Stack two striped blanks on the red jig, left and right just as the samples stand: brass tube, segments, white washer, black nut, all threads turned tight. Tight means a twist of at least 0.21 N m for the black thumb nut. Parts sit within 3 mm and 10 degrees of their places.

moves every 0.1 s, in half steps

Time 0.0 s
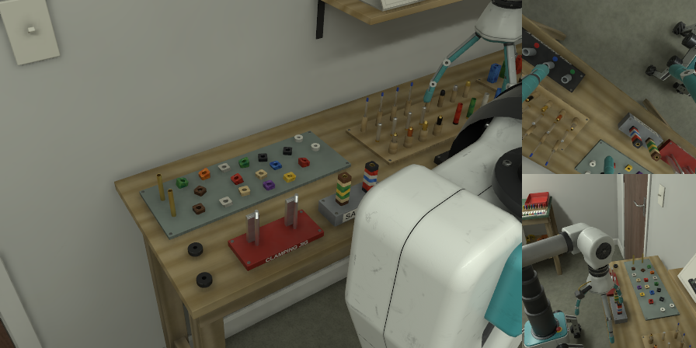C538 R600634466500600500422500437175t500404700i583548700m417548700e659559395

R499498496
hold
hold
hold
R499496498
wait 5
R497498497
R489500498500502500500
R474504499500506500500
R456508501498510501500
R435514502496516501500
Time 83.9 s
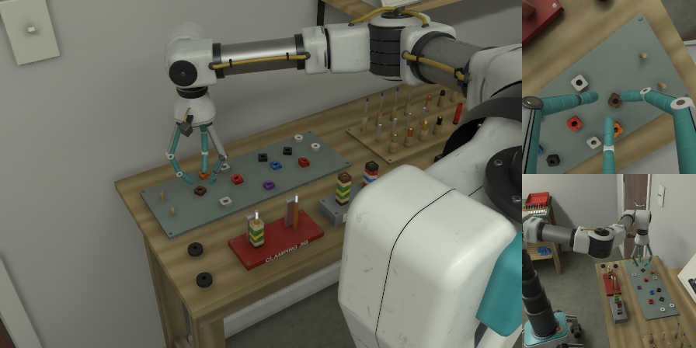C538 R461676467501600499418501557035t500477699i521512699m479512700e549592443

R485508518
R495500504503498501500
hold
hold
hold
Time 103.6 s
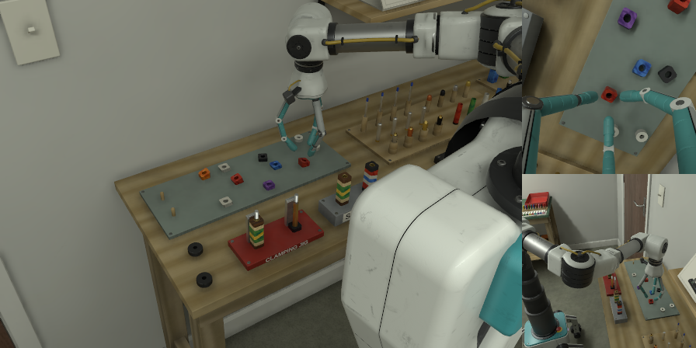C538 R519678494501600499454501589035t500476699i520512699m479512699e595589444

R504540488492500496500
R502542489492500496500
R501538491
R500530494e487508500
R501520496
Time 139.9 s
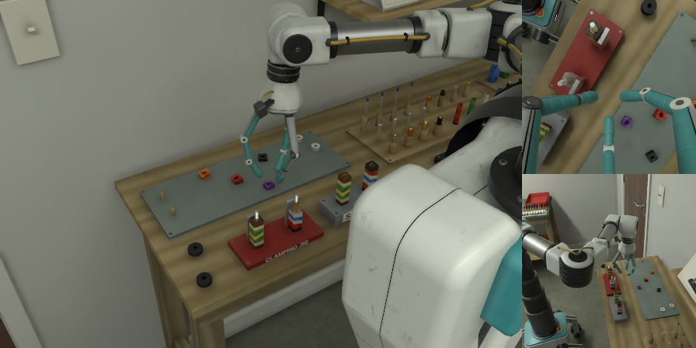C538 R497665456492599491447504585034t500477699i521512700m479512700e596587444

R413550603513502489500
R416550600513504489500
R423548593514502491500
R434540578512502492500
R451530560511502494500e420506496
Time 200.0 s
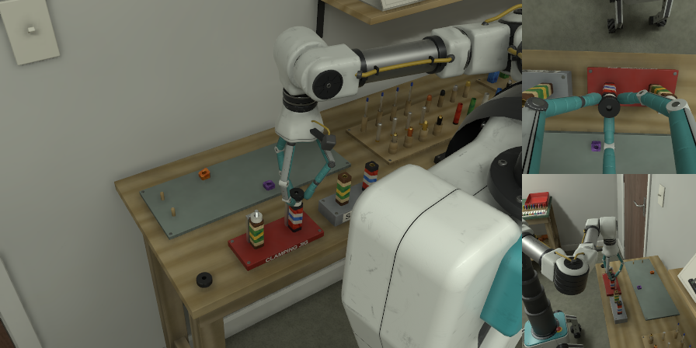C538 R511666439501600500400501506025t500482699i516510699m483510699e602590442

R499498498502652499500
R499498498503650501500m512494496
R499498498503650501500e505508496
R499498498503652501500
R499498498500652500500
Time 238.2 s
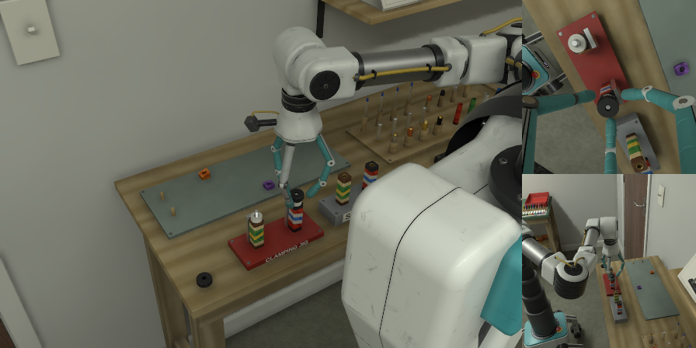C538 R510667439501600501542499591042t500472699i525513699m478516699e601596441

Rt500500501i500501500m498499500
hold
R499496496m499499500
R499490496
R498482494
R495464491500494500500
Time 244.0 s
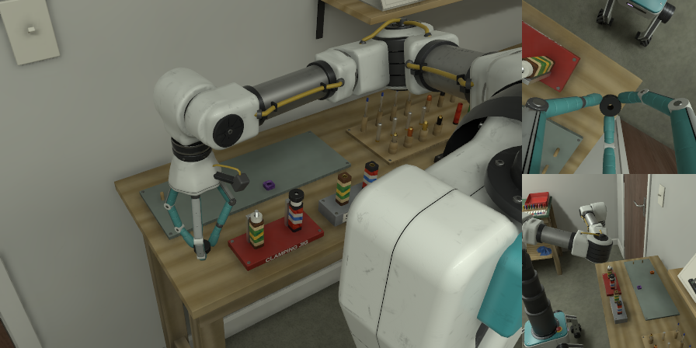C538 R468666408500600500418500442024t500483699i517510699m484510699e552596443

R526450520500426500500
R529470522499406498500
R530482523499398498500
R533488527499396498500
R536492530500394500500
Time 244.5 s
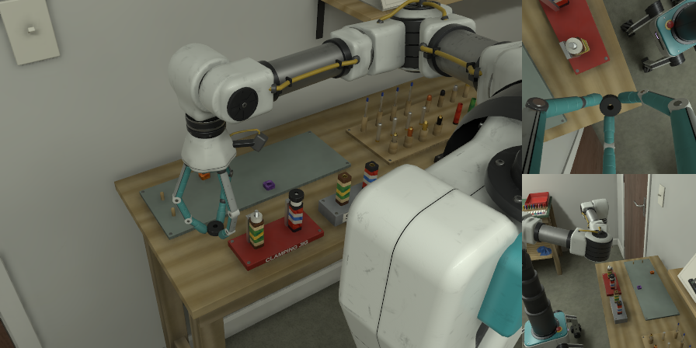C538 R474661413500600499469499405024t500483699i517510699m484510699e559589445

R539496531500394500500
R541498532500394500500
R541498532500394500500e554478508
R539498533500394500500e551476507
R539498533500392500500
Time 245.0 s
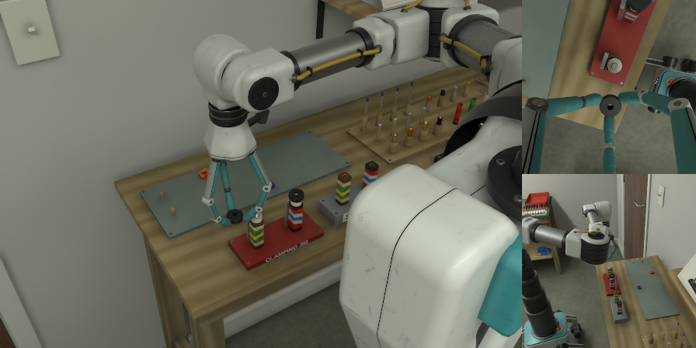C538 R482661420500600499541499409024t500483699i517510699m484510699e568585447

R541498532502392499500
R541500532502392499500
R539502531500396500500
R532504525500402500500
R524504519500406500500
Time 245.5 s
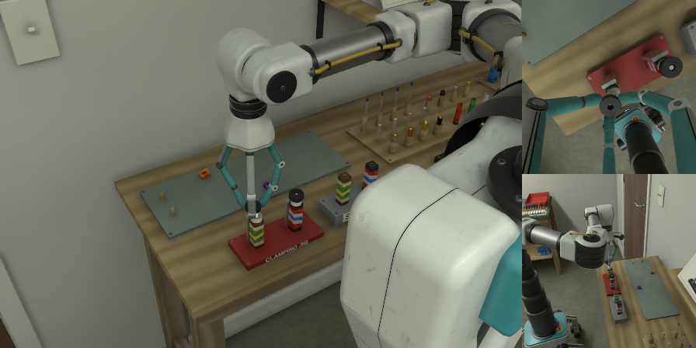C538 R490662426500600500591499458024t500483699i517510699m484510699e577583448

R514502510500402500500
R505500502500416500500e509486501
R501500497500444500500
hold
hold
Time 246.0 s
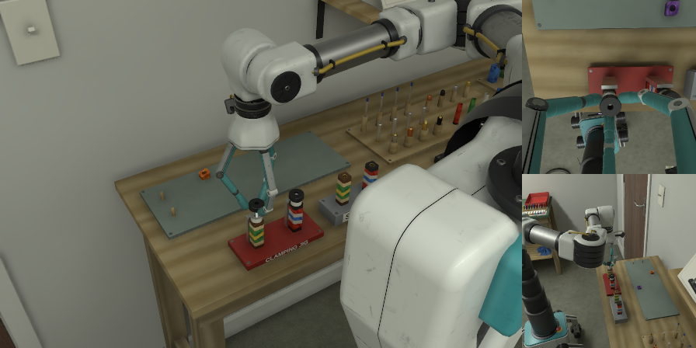C538 R491662427500600500600500500024t500483699i517510699m484510699e579581448

hold
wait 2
R499500498500500500500
R497504499497500499500
R497508497
R497510497
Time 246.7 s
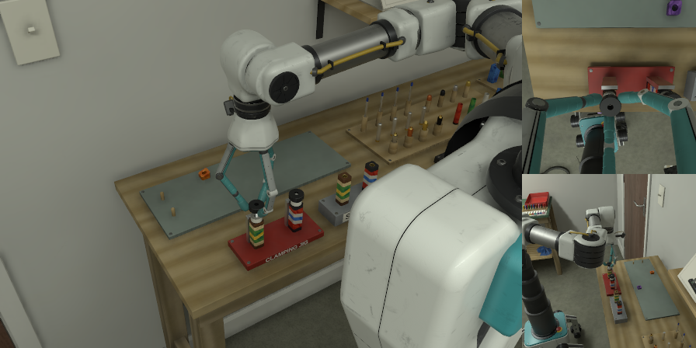C538 R491663427501600499600499501024t500483699i517510699m484510699e579581448

R499510496
R499510498
hold
hold
hold
R499500498500506500500
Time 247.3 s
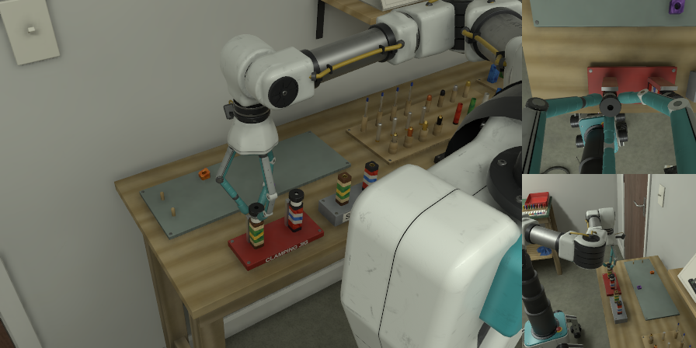C538 R491665427501600499600499501024t500483699i517510699m483510699e579582448

R499500498500538500500
R499500498500576500500
R499500498502606499500
R499500498501620497500t500506499i489495497
R499500498501624497500
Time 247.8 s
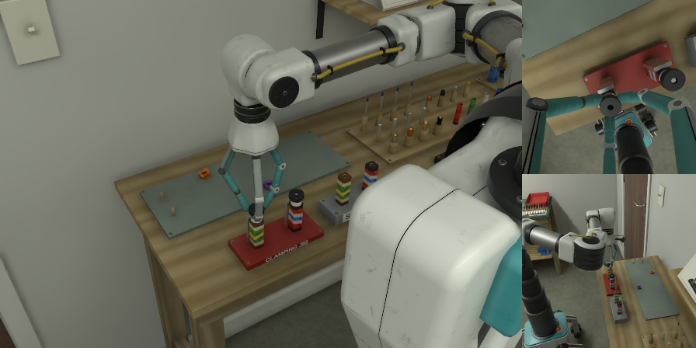C538 R491665427501600499589499454024t500483699i518510699m484510699e579584447

R499500496501626497500
R499500496502626499500
R499500496502626499500
R499500496499626498500
R499500496499628498500
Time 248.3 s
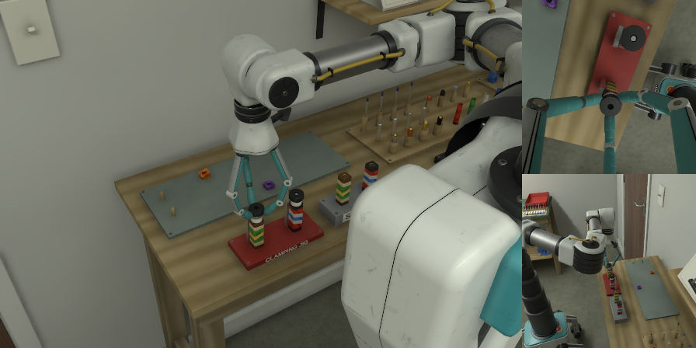C538 R491665428500600499523499403024t500483699i518510699m485510699e580587447

R499498496499628498500
R498500494501628497500t500507498i488497497
R498500494501626497500
R498500494501626497500i487497496m508493497
R498500494500626500500
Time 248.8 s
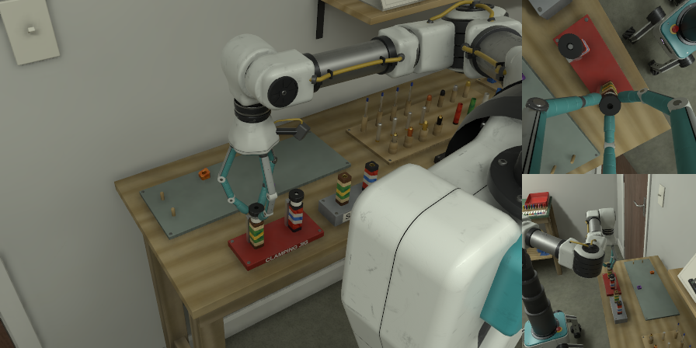C538 R491665428501600499440499420024t500482700i518509699m485509699e580591446

R496500495500626500500
R496500495500626500500
R496500495499626498500
R496498495501628497500
R496498495501628497500i489498497m509496497
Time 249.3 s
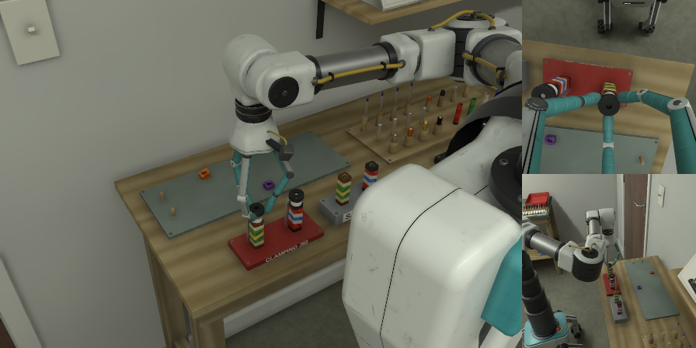C538 R491665428500600498400500494024t500481700i517509698m484508699e580595445

R497500497502628499500
R497500497502626499500
R497500497500626500500
R495498498500626500500
R495500498500628500500
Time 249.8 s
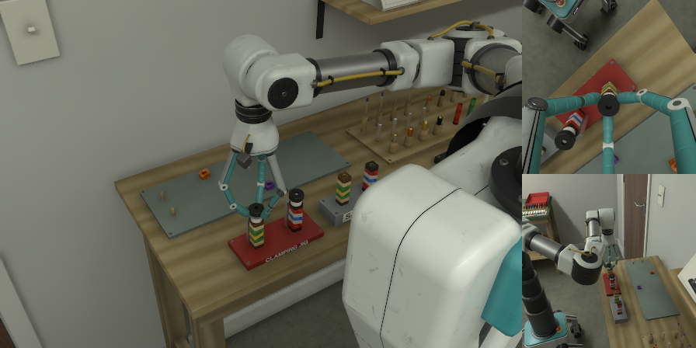C538 R491665427500600498431501572024t500481700i516509698m483508699e580599444

R495500498502628499500i491498498
R497500497501628497500
R495498498501626497500
R497498497502626499500t500509498i493496498m511496497
R497500499502626499500
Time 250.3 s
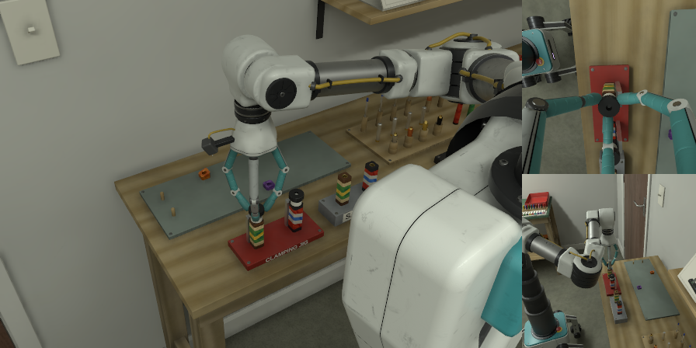C538 R491665427501600499511501599024t500482700i516510698m482509699e580603442

R497500499502628499500
R497500499502624499500
R497500499502596499500
R497500499500558500500
hold
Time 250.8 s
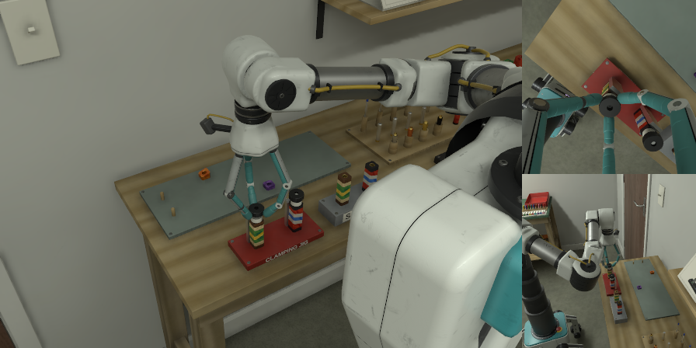C538 R491665427500600499575501567024t500483700i516510699m483510699e580608441

Ri491495497m511493496
hold
hold
R497500499502450499500t500504499i495497499m507496498
R497502499501400502500t500501500i499499500m501499500e507478508
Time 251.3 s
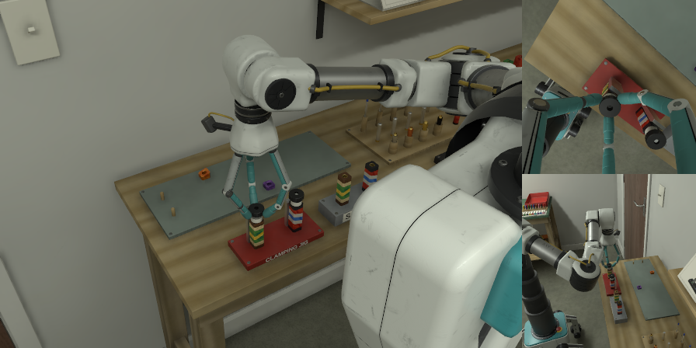C538 R491665427500600499574501567025t500483700i516511699m482509699e580608441

R497502499501360502500t500499500i501500500m500501500
R500502500501344502500t500498500i502500500m500502500
R500500500501340502500t500498500i503501500m501502500
R501498497499338503500t500498500i503501500m500502500
R501498497499338503500t500495499i504501500m497502499e510472509
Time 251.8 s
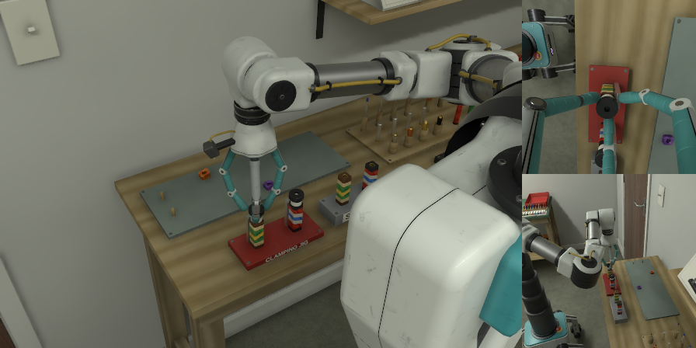C538 R490666428500600499482501598031t500479700i519512699m480511700e580603442

R501498497499338503500t500495499i502500500
R499498498499338503500t500497500m499500500
R499498496501338502500
R499498496501338502500t500501500
R499496496499338503500e505474507
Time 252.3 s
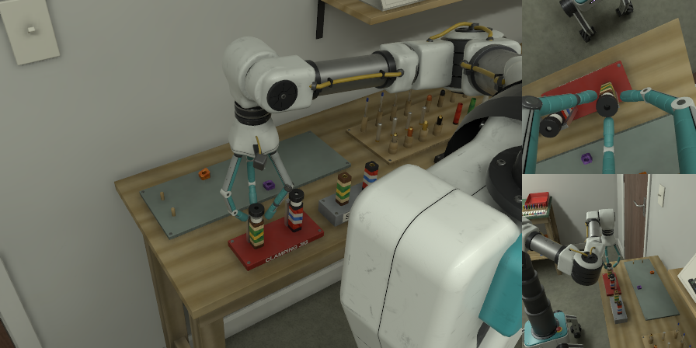C538 R491666427500600499404500527037t500475700i521512699m478512699e581599444

R501496497499338503500
R501498497499338503500
R499498498501338502500
R499498498501338502500
R499498498501338502500e500476506
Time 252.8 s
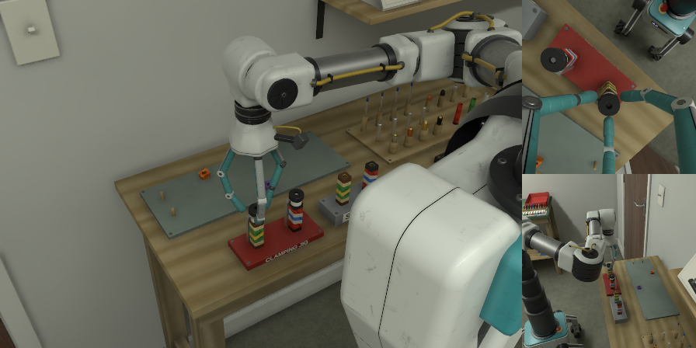C538 R491666428500600498433499426036t500475699i521512699m478512699e580594445

R499498496499338503500
R499498496499338503500
R499496496499338503500
R499498498499338503500
R499498498499338504500
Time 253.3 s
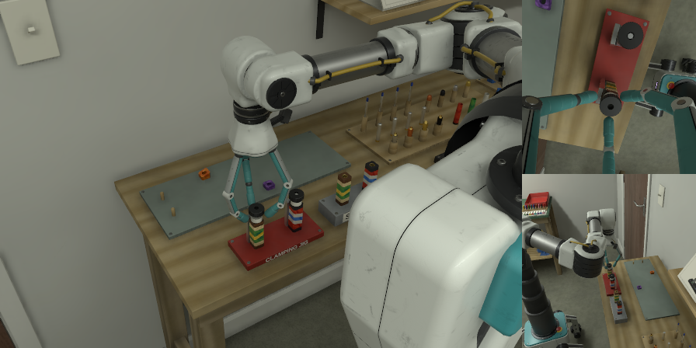C538 R491666428501600498537498407036t500475699i521512699m478512699e580590446

R501498497499338504500e503480503
R501498496501338504500
R501496496501338502500
R499496496501346502500
R499498496501388502500
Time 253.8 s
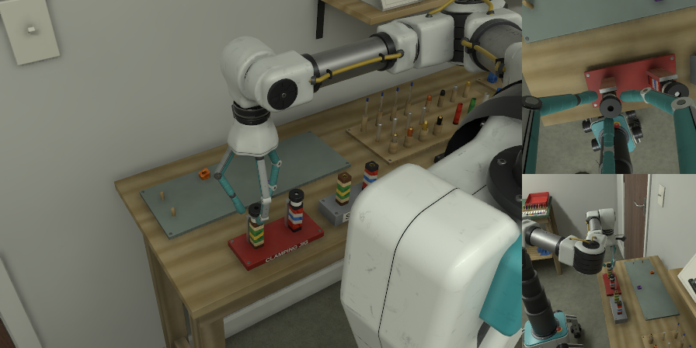C538 R491666427501600499600499492036t500475699i521512699m478512699e579587447

R499498498501436502500
hold
R501498497500492500500
hold
hold
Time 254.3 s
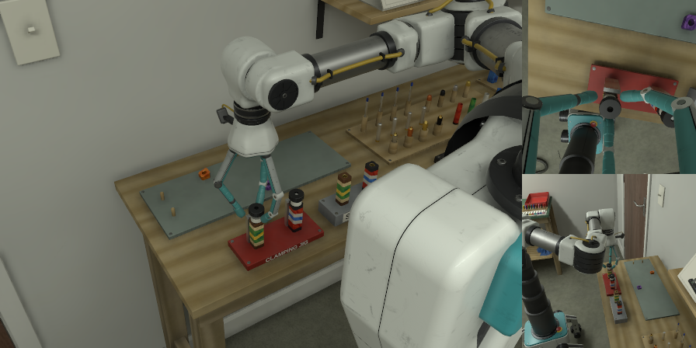C538 R491666428501600499598500520036t500475699i521512699m478512699e580586447

hold
Rt500504500i496498500m504498500
Ri492496500
Rt500504500i497498500m504498500
Rt500504500i501500500m500501500
Rt500504500
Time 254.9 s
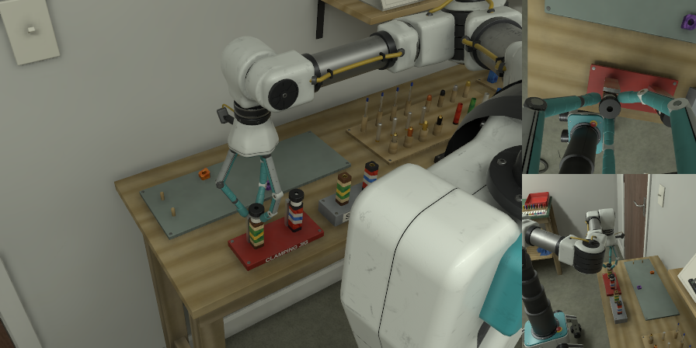C538 R491666428501600499598500520028t500482699i518510699m480512700e580586447

Rt500501500i498499500m502499499
Rt500503499i493496499m508495498
Rt500507498i489494497m512493497
R501498496500524500500
R499498496500568500500t500506498
R499498498499610498500i489495496e506508498
R499498498501636497500m510493496
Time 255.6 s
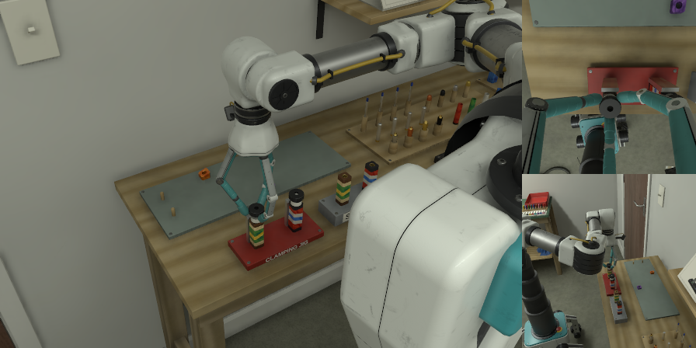C538 R491666428500600498600500492025t500483699i517509699m483511699e580587447

R499498496501646497500t500507498i488495496
R499498496501650497500m510492496
R499498496499652498500i487495496e508512497
R499496496499652498500
R499498496501650497500
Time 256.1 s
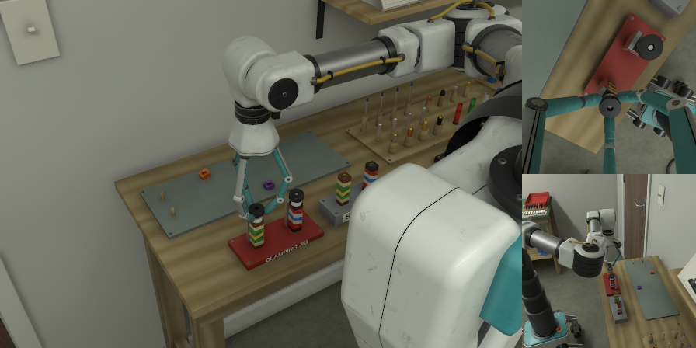C538 R491666428500600498545498411024t500483699i518508699m483510699e580590446

R498498494501650497500
R496498495501650497500
R496498495499650498500
R496498495499650498500i486497496m508493497e507514495
R497496497499652498500
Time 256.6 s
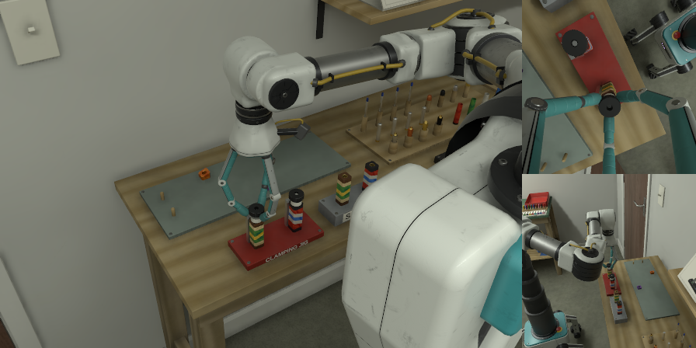C538 R491666428500600498447498415024t500482699i518508699m484509699e581594445

R496496495501652497500
R496498495501652497500
R495498498501650497500
R495498498502650499500e507516495
R496498499502650499500
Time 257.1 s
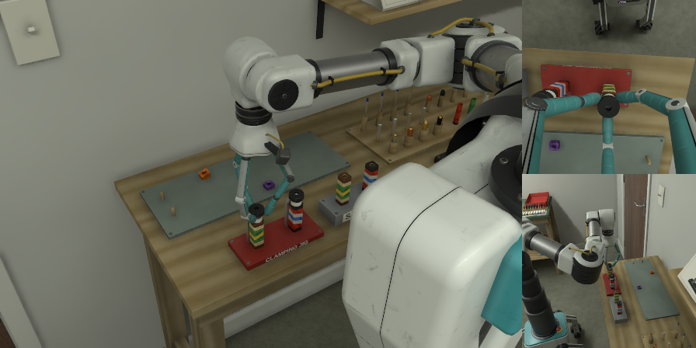C538 R491666427500600498400500503024t500481699i516508699m482508699e581597444

R497496499502650499500
R497498499501652497500i489497496m510496497
R497498499501652497500
R497498499501652497500
R497496499502650499500t500510497i490496497e506518494
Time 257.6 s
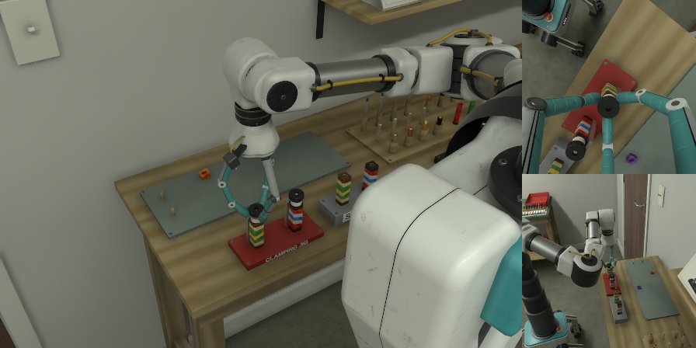C538 R491666427500600499452501588024t500481699i516508699m482508699e580602443

R497498499502650499500
R497496499502650499500
R497498499501652497500
R497498499501652497500
R499498498501626497500t500508498i490494497m512494497e504518492
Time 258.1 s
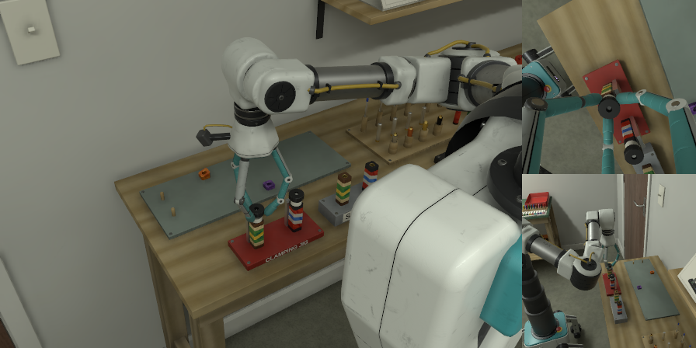C538 R491666427501600499551501586024t500482699i515509699m481509699e580607441

R499498498500582500500
hold
hold
hold
hold
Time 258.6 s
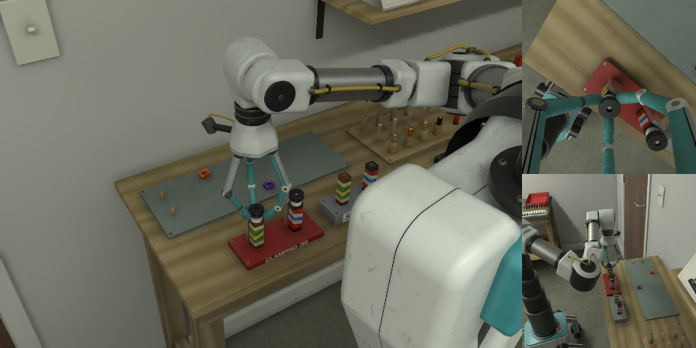C538 R491666427500600499578501563024t500483699i516509699m482510699e580608441

R499498498500452500500t500506498i492496497m509495497
R499498498501402502500t500502499i497498499m503498499
R499498498501360502500t500499500i501500500m500501500
R499496496501344502500t500499500i502500500m500502500
R501498497501340502500t500498500i503500500m499502500e510470511
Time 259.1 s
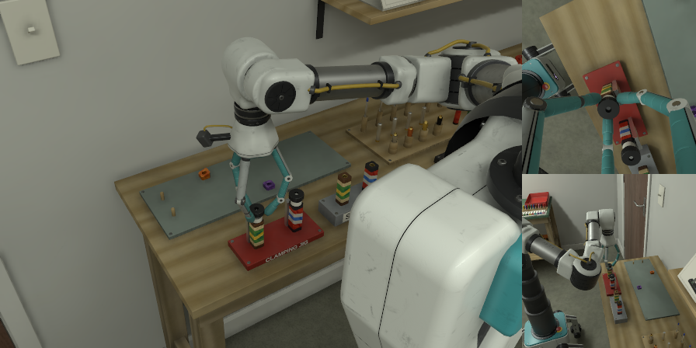C538 R491666427500600499527501596028t500481699i517509699m480510700e580605442

R501498497501338502500t500498500i503501500m499502500
R501498497499338503500t500497500i503502500m498502500
R501498497499338503500m499501500
R499498496499338503500
R499496498499338503500t500499500i501501500e507472508
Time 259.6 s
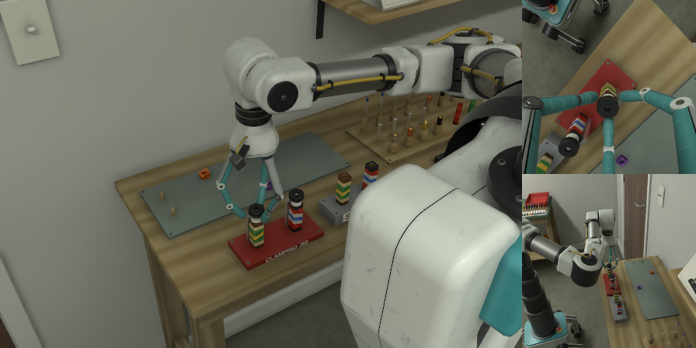C538 R491666427500600499426501567035t500477699i520511699m478512700e581600443

R499496498501338502500t500499500
R499498498501338502500t500499500
R501498497501338502500
R499498496499338503500
R499498498499338503500e502478506
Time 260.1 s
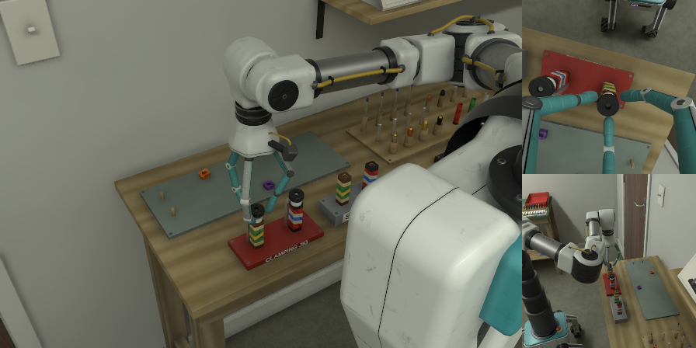C538 R491666427500600498407499463036t500476699i521512699m478512700e581596445

R499498498499338503500
R499498498501338502500
R499496496501338502500
R501498496501338502500t500499501e502478506
R499498496501338502500
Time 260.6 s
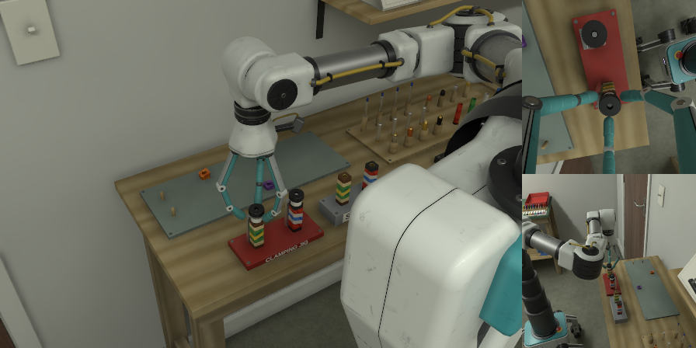C538 R491666428500600498493498400036t500476699i521512699m478512700e580592446

R499498496499338503500
R499496496499338503500
R501498497499338503500
R501498497499338503500e503480503
R501498497499338504500
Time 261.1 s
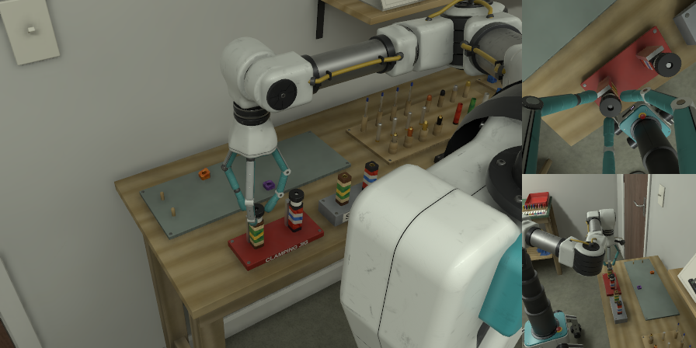C538 R491666427501600498586498449037t500475700i521512699m478512700e580588447

R499496496501346504500
R499498496501386502500
hold
hold
R501498497500492500500
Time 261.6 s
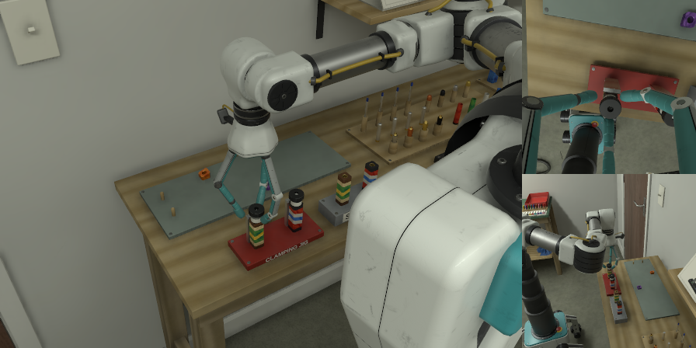C538 R491666427501600499598499518037t500475700i521512699m478512700e579586447

hold
hold
hold
Rt500506500i496498501m505498500
hold
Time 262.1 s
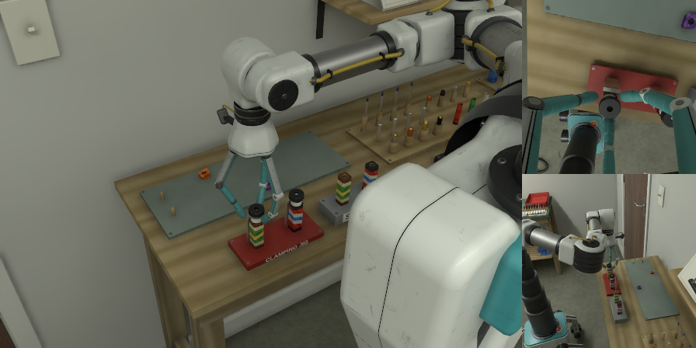C538 R491666427501600499598500519031t500479700i519511700m481511700e580586447

Rt500506500i496498500m505497500
Rt500502499m501499499
Rt500505498i493496498m506496498
Rt500509497i488493496m511494496
R499498496500524500500t500507498i491495497m509495497
R499496496500568500500m509495497
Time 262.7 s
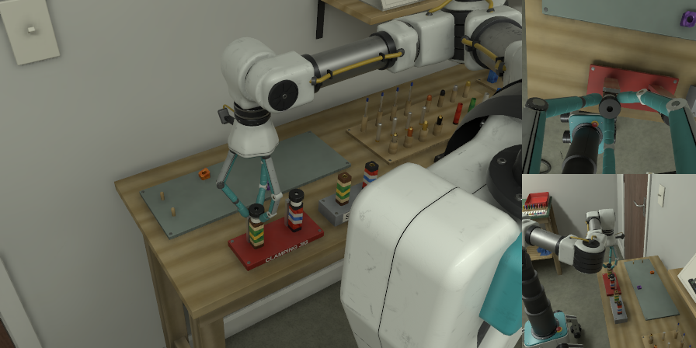C538 R491666427501600499599500514025t500483699i517509700m483511699e580586447

R499496496499610498500
R499496496501636497500t500505499i490496497e506512498
R499498496501646497500m507494498
R499498496501650497500
R499498496501650497500t500506498i488496496m507493497e508512497
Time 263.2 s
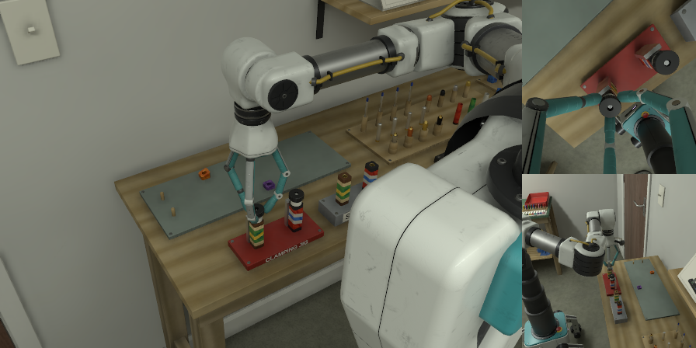C538 R491666428501600498570498429025t500482699i518509700m484511699e580589446

R499496496501650497500t500507498i487496496m507492497
R499498496501650497500t500508497i485496495m508492496
R499498496501650497500t500509497m509492496
R499496496499652498500m509492497
R496496495499652498500e508512497
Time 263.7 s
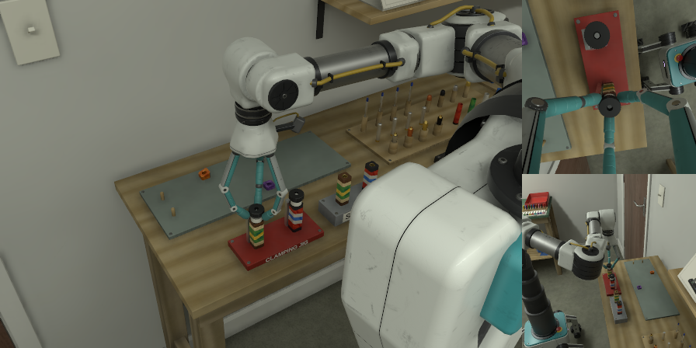C538 R491666428500600498475498403024t500482699i517509699m484510699e580592446

R496496495499652498500
R496496495501650497500
R496496495501650497500
R496496495501650497500
R497496497502650499500
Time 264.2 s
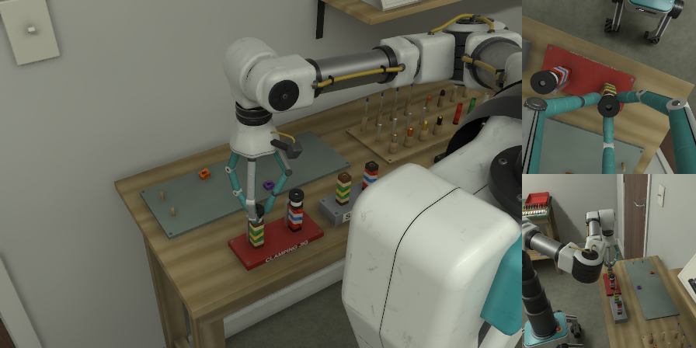C538 R491666427500600498404500472024t500481699i516509699m483508699e581596445

R497498497502650499500
R497498497502650499500e504516494
R497496497499652498500
R495496498499652498500
R497498499499652498500i489495496m511494496
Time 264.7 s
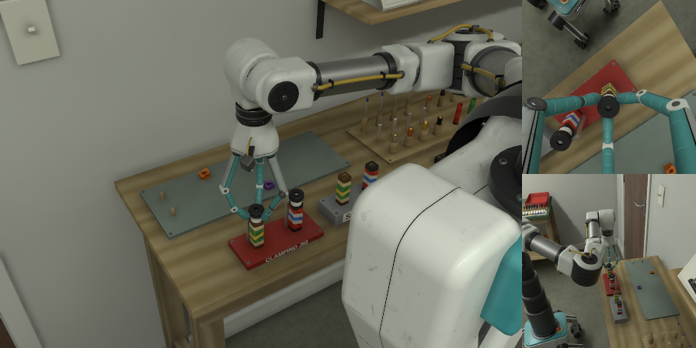C538 R491666427500600498427501569024t500481699i515509699m482508699e581600444

R497498499501650497500
R497498499501650497500e504520492
R497496497501650497500
R497496497502650499500
R497496497502650499500
